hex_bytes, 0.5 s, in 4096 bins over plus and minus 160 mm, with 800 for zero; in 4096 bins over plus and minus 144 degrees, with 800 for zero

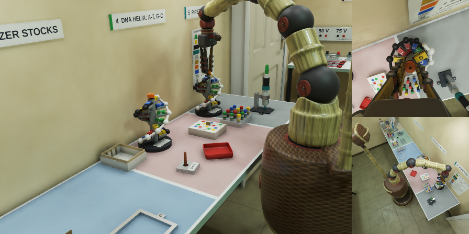R 149 355 1642, -1 100 0, 78 0 62, 27. Base. Camera 603, -2 35 94, 100 5 0

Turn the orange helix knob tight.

801802803802801B73DA7800800800
